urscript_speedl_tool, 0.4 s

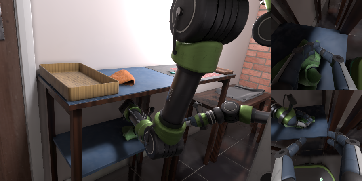R 270 435 836, -52 58 63, 77 0 63, 57, tips 0 -37 145, 12 37 146, -12 36 146. L 133 525 941, 35 64 68, 79 19 -58, 0, tips 0 3 144, 12 0 147, -12 -11 146. Base. Camera 1026, 3 32 95, 100 -9 0

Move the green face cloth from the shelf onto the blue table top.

speedl(in_tool([0.000, 0.000, 0.000, 0.00, 0.00, 0.00]), a=5) # right
rq_move(139) # right
set_thumb([0.000, 0.000, 0.000]) # right
set_index([0.000, 0.000, 0.000]) # right
set_middle([0.000, 0.000, 0.000]) # right
speedl(in_tool([0.000, 0.001, -0.005, -0.01, 0.04, -0.02]), a=5) # left
rq_move(255) # left
set_thumb([0.000, 0.000, 0.000]) # left
set_index([0.000, 0.000, 0.000]) # left
set_middle([0.000, 0.000, 0.000]) # left
set_base([0.000, 0.000, 0.000])
